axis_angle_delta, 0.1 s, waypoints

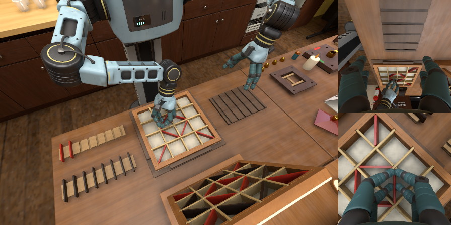R 444 -104 44, 29 -29 -91, -71 -71 0, 0, tips 19 -6 130, 19 7 131, -19 9 131, -19 -10 131. L 448 232 172, 0 -30 -95, 100 0 0, 112, tips 19 66 131, 19 -66 131, -19 -66 131, -19 66 131. Base. Camera 767 -214 622, -51 22 -83, 42 91 -1

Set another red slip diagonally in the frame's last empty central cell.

right position: 0.1 0.0 -0.6; rotation: 0.76 0.65 0.04 0.9; thumb: 0.0 0.2 0.0; index: 0.0 -0.3 -0.2; middle: 0.0 -0.4 -0.2; ring: 0.0 0.4 -0.2
left position: 0.0 0.0 0.0; rotation: 0.77 0.64 0.01 0.5; thumb: 0.0 0.0 0.0; index: 0.0 0.0 0.0; middle: 0.0 0.0 0.0; ring: 0.0 0.0 0.0
base: 0.0 0.0 0.0
